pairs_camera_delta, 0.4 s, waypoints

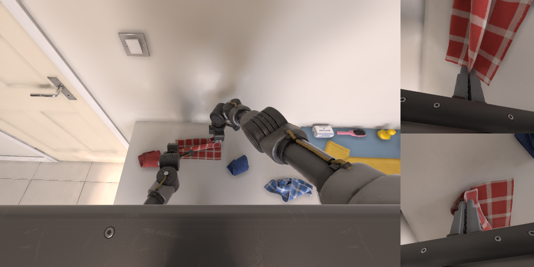R 87 35 929, 0 57 82, 4 82 -57, 2. L -126 88 904, -2 -14 99, 3 99 14, 2. Base. Head 0 60. Camera 1619, 0 -50 -87

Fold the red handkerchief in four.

R: position x=+2 y=-1 z=+8 rotation rx=-2.7 ry=+0.5 rz=+0.0 grip=-2 | L: position x=+0 y=-4 z=+6 grip=+3 | base forward=+0 left=+0 turn_left=+0.0
